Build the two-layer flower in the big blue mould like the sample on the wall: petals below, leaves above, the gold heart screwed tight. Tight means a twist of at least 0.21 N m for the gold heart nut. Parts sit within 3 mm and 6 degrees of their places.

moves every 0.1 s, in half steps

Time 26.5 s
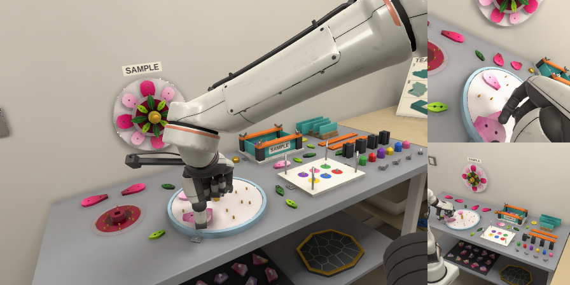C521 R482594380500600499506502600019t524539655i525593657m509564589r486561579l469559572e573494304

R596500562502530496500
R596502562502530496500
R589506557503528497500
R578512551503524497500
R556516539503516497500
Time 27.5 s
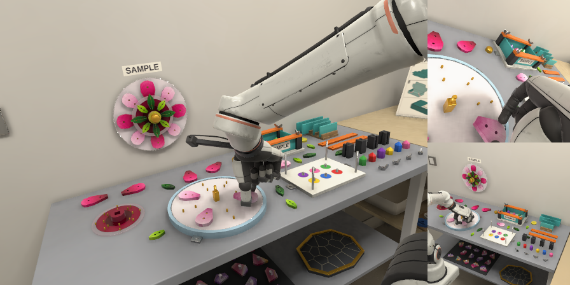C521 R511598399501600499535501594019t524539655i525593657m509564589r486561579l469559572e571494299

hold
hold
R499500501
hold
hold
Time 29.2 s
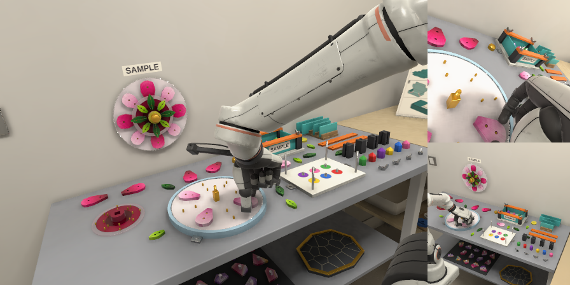C521 R511602399501600499534500594019t524539655i524593657m509564589r486561579l469559572e570494301

R503498500t500499500i500501500
R501496501t500498500i500502500
R497488511500494500500t500497500i500503500
R491478526500488500500t499493500i499507500m500498506r500498505l501498503
R480474553500472500500t499495500m500497510l501497505
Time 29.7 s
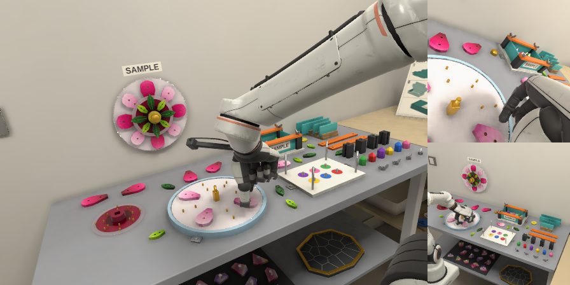C521 R509599403501600499527501596026t524533655i524598657m509563592r486560582l469558574e569494301

R472478574500456500500t499497499m500497511r500497510l501497508
R468484585501450501500m500500509l500499505
R468490585501448501500m500501506r500500505l500500504
R472494576503452503500m500501504r500500503l501500502
R476494570503458503500r500500503l501500502
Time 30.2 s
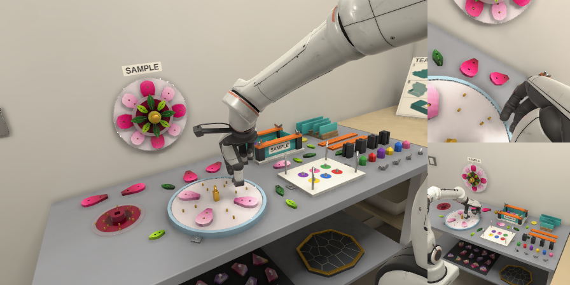C521 R500597425502600498481503598028t523532654i524601657m509562605r486558591l469556582e560493311

R478494565503462503500l501500502
R478498563503462503500m500500501r500499502l500500502
R480500561503464503500
R481500560503464503500l500499502
R478502560503462503500
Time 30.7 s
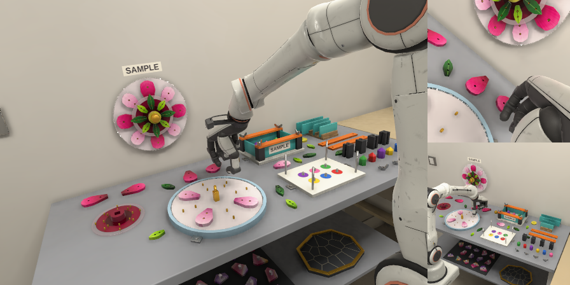C521 R494597442503600498448503585028t523532654i524601657m509562606r486557594l469555584e553494326

R477504561501462504500
R475506565501462504500
R472508571501458504500
R469512576501452504500
R475518565501460504500
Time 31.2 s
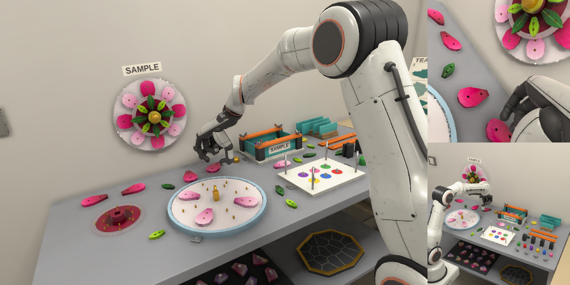C521 R486600461502600499418502557028t523532654i524601657m509562606r486557594l469555585e547503350

R485520546501476504500
R492512524501488501500
R495504507501496501500
hold
hold
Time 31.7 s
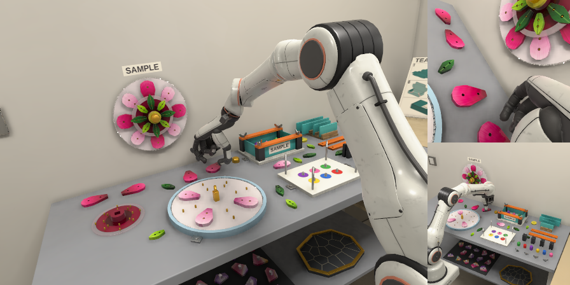C521 R484602466501600499414501550028t523532654i524601657m509562606r486557594l469555585e545509359

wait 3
R501496499
hold
hold
R500498497
hold
R501502499
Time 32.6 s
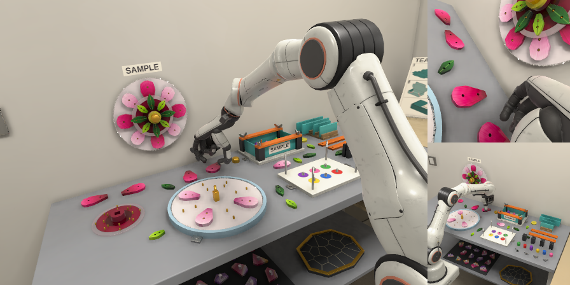C521 R484602466501600499414501551028t523532654i524601657m509562606r486557594l469555585e545509359

R503512497
R502520496
R500518497
R501512499
R501506499
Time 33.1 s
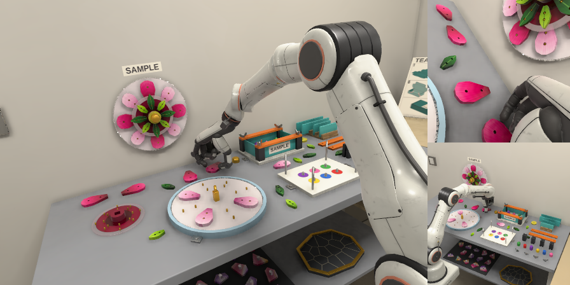C521 R484607466501600499414501551028t523532654i524601657m509562606r486557594l469555585e545509360

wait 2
Rt501504500
Rt501507500i500496499
Rt501507500
Ri501495500
Rt500502499i501496499m500500499l501501499
